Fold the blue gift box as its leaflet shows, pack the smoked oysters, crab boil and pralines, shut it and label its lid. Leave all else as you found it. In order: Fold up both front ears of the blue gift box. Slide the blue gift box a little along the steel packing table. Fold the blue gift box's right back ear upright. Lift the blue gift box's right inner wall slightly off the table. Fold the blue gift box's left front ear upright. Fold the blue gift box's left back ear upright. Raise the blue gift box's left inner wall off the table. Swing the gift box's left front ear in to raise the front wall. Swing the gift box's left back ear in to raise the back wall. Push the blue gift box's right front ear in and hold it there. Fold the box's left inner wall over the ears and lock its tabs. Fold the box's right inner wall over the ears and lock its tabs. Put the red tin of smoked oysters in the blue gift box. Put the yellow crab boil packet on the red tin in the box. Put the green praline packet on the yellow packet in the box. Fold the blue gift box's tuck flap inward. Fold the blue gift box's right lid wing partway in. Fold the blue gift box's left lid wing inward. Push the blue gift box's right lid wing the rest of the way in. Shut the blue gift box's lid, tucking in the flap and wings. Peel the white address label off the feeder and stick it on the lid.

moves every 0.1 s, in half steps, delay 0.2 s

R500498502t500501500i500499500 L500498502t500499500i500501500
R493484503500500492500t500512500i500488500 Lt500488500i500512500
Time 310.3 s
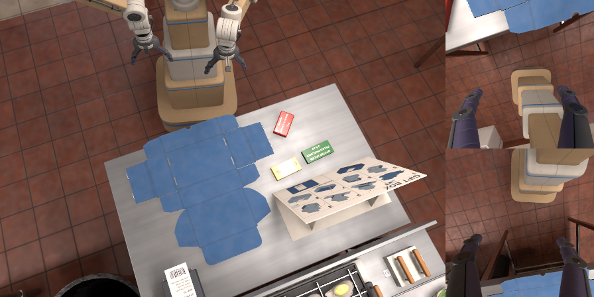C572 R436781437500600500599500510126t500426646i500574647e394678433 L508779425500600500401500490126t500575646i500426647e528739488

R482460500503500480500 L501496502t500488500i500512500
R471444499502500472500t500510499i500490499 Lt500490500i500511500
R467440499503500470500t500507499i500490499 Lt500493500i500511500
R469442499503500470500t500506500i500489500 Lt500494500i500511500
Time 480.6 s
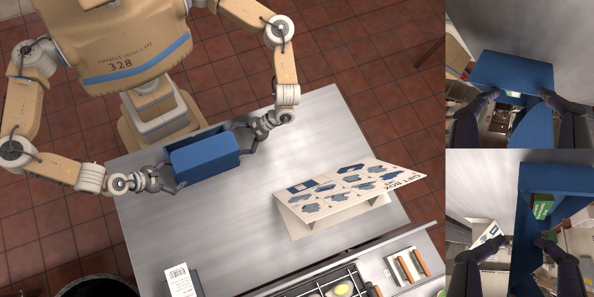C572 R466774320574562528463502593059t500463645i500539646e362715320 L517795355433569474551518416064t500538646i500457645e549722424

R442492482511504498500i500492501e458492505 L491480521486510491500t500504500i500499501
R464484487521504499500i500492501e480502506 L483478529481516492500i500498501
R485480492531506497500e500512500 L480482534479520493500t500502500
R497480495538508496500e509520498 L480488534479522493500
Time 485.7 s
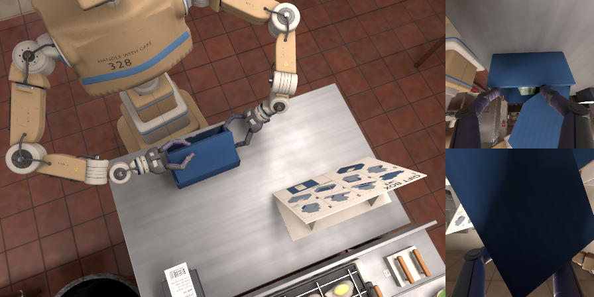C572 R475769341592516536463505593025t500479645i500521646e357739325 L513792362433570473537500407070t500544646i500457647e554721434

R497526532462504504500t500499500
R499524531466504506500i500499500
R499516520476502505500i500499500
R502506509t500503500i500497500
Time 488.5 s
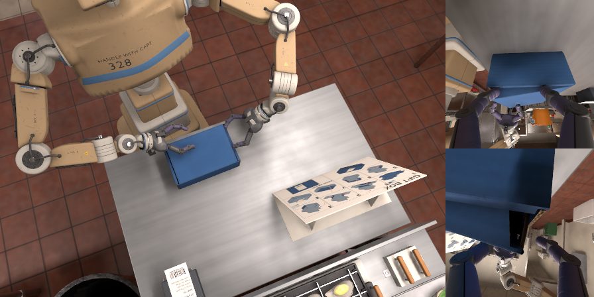C572 R472792360584546528463511592064t500455646i500536647e361743326 L513792362433570473537500407070t500544646i500457647e554721434

R496490509t500513500 L503488505i500504500
R501464502t500506500 L503470503
R499462504t500499500 L501458502t500500499i500500499
R497474503 L499470506t500498499i500497499
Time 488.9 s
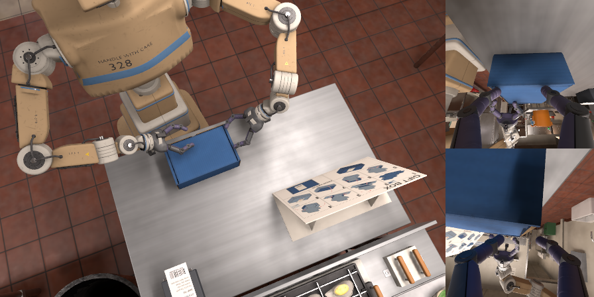C572 R472791361583547529463509592052t500467646i500536647e361742326 L514789362434571473538500407069t500546647i500461647e554719435

hold
hold
R498498501 Lt500499500
R494498499502502499500t500506500i500494500 Lt500494500i500506500
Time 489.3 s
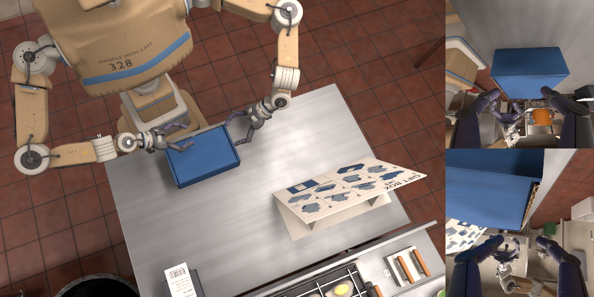C572 R472789361583547529463509592055t500464646i500536647e361741325 L514787363435571473538500407070t500544646i500458646e555717436

R475496482513508497500t500512500i500488500 Lt500488500i500512500
R455494465524516493500t500512500i500488500e439502508 Lt500488500i500512500
R444492456529520490500t500502500i500497499 L494494507503492497500t500488500i500512500
R443492454531520491500t500507498i500488497 L491492512506486493500t500488500i500512500
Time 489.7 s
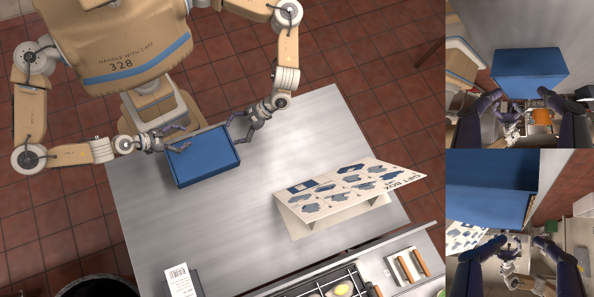C572 R466788356587541528470499595033t500475646i500525647e354741326 L514787363435571473538500408047t500532646i500468646e555717436

R445492454531520491500t500503499i500495499 L490492518506482491500t500488500i500512500
R447494453531520491500t500509498i500487497 L492494517506482493500t500488500i500512500
R448496449531522491500t500500501i500501501 L495496513t500488500i500512500
R453498448531522491500t500504500i500494499 L497496505500496498500t500497499i500505499
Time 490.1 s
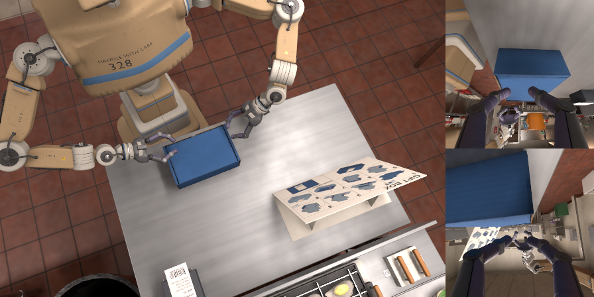C572 R456787348592532523482482597021t500480645i500518645e339742330 L513786365441575469548502412022t500519646i500480647e556717442

R457502445531520489500t500498501i500505502 Lt500492497i500513495
R460506443531520489500t500498501 Lt500498499i500504499
R463508440531522491500 Lt500492497i500511496
R467508441531522491500 Lt500489495i500515493
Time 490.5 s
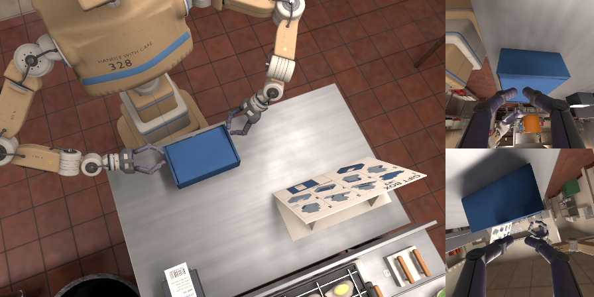C572 R447787336597521515494461592022t500480646i500519646e331743335 L513786366443576468550501413001t500510644i500492644e557717442

R468508441531520491500 Lt500501501i500499501
R468510441531520491500 Lt500502501i500499501
R467510439531522491500 Lt500504502i500496502
R467508439531522491500 Lt500498500i500504499
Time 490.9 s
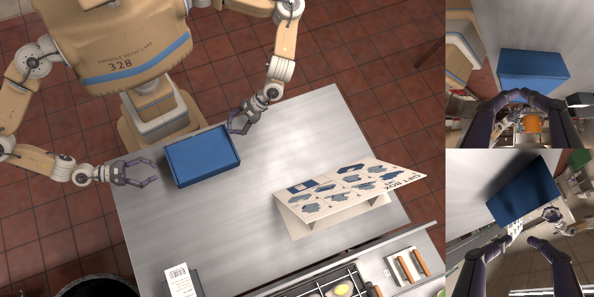C572 R441789323599513505504442581025t500479646i500520646e328745338 L513786366443576468550501413000t500509644i500494644e557717442

R469508439528522492500e503512505 Lt500492497i500512495
R470508442528520492500 Lt500502501i500497502
R469508439531522491500 Lt500503502i500494503
R468508441531522491500 L500498502
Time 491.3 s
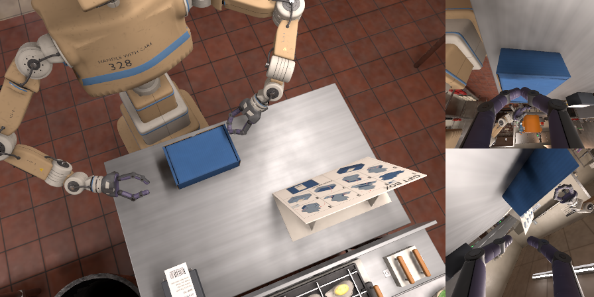C572 R434791309599507492511425565025t500479646i500521646e327748340 L512786366443576468550501413000t500509645i500495644e557717442

R467508439531522491500 Li500497501
R469508439531522491500
R469508439531522491500
R469508439531522491500
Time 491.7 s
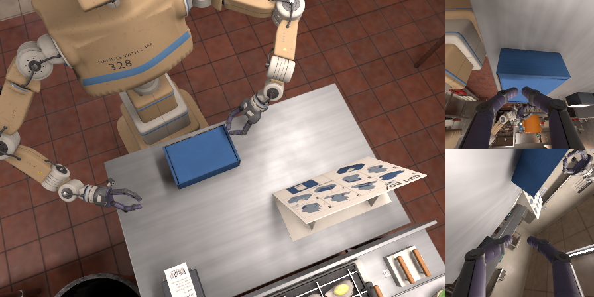C572 R427793296598504479514412545025t500479646i500521646e327751342 L513786366443576468550501413005t500511646i500490647e557717442

R468506441531522491500
R468506441530522493500
R467508439530522493500
R469506439531520491500
